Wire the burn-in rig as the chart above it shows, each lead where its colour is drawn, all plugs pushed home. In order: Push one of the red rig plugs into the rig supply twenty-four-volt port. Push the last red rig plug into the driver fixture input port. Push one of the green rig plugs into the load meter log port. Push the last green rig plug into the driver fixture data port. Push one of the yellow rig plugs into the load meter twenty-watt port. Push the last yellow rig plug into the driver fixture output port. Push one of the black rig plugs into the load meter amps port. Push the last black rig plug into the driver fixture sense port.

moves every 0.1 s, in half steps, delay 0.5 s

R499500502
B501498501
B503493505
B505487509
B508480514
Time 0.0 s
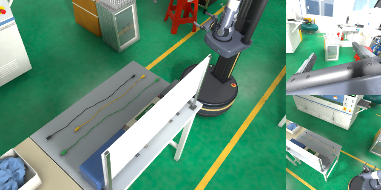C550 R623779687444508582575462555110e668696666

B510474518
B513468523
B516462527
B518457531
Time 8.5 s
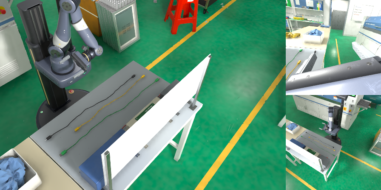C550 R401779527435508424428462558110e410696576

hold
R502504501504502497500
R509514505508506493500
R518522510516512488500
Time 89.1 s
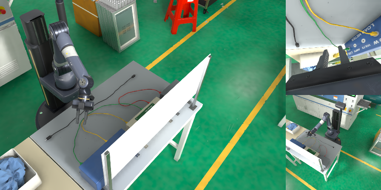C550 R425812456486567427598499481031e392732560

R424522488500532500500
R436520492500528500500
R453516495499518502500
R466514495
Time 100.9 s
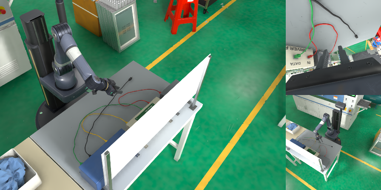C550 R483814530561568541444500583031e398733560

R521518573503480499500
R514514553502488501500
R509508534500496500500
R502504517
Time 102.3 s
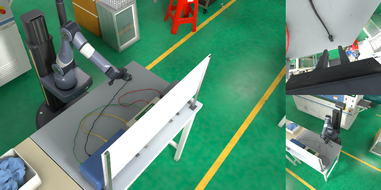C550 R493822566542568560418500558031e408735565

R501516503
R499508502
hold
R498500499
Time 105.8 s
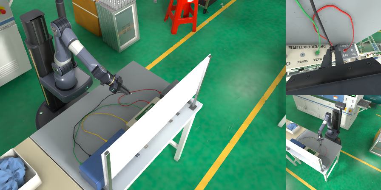C550 R494812515573568491513499599012e395731567

R517518439500536500500
R522520448500534500500
R520520459498528499500
R521518470498518499500
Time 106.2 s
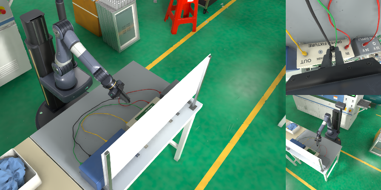C550 R495814499567568471540500592012e400733563

R516514479
R508508490500502500500
hold
hold
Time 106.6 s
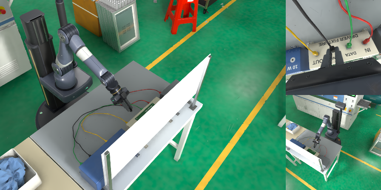C550 R500818487558568456561500579012e409737558

hold
R500498500
R502498496502498501500
R505498496
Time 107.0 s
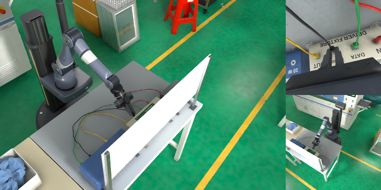C550 R503821483556568452565500576012e412739556

R506498494
R505498496
R503500495
R506500494
R507498492
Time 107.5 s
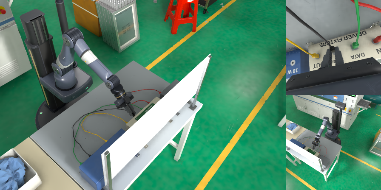C550 R503821483556569453565500576012e413739555

R507498492
R508498493
R509498491
R510498490
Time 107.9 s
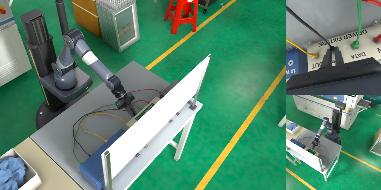C550 R505821482556569453565500576012e414740554

R510498490
R513498489
R514498487
hold
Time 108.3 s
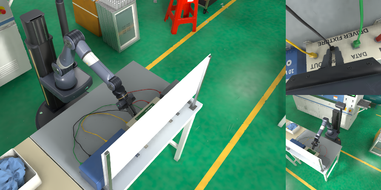C550 R506821481555569453565500576012e415741553

hold
R505498496
R500498500
R497498501
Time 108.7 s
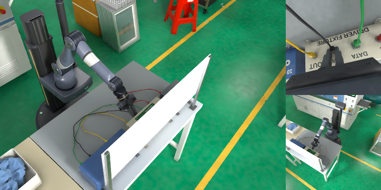C550 R507821480555570454565500576012e416742553

R496498503
hold
R496498503
hold
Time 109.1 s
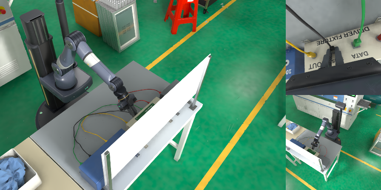C550 R508821479555569453565500576012e416742552

hold
R496498503500500500519
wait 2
R497498501
hold
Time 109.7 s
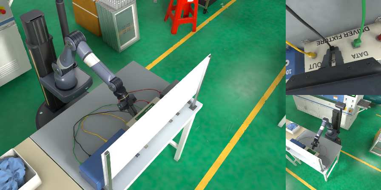C550 R508821479556568453565500576012e416741553

hold
hold
hold
R489482508
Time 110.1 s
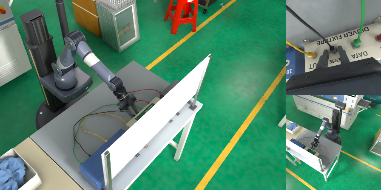C550 R507821480556568453565500576031e416741553

R480464516
R468446526
R458440534
R451438539
R449442543
R446448544
R446450544
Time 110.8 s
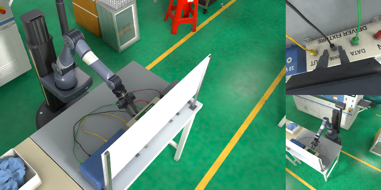C550 R505817481556568453565500576031e413739555

R450456541
R458466534
R470476525
R480484516
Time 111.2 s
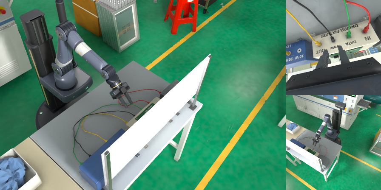C550 R494803491556568453565500576031e397732567

R489492508
hold
hold
hold
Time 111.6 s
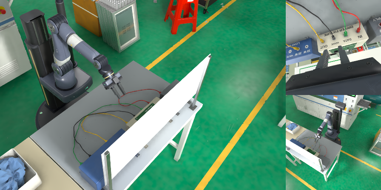C550 R484795499556568453565500576031e386729575

hold
hold
hold
hold
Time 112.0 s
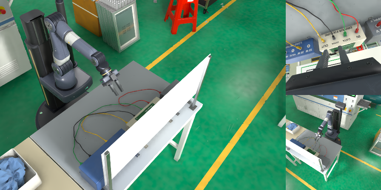C550 R482793501556568453565500576031e385729577

hold
hold
hold
hold
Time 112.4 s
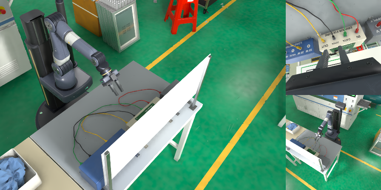C550 R482793501556568453565500576031e385729576

hold
hold
hold
hold
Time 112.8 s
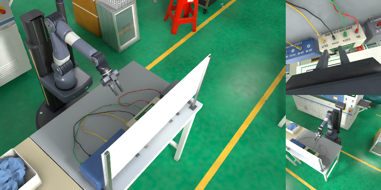C550 R482793501556568453565500576031e385729576

done
